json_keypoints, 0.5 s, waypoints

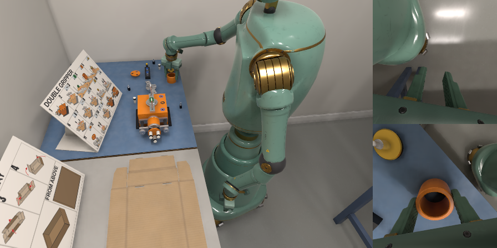R 437 -338 834, 1 1 -100, -95 30 0, 57. L 73 282 483, 0 0 -100, 2 100 0, 30. Base. Camera 268 842 1638, 4 -70 -71, -100 -9 3
{"right": {"points": [436.2, -338.6, 953.8, 473.5, -349.6, 834.0, 400.3, -326.3, 833.7]}, "left": {"points": [73.7, 282.2, 602.8, 73.8, 307.1, 482.8, 73.1, 257.6, 482.8]}, "base": [0.0, 0.0, 0.000]}

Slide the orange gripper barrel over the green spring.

{"right": {"points": [420.0, -278.7, 1000.2, 453.1, -288.2, 880.5, 389.0, -268.4, 880.0]}, "left": {"points": [73.9, 282.2, 602.8, 74.0, 307.1, 482.8, 73.3, 257.5, 482.8]}}
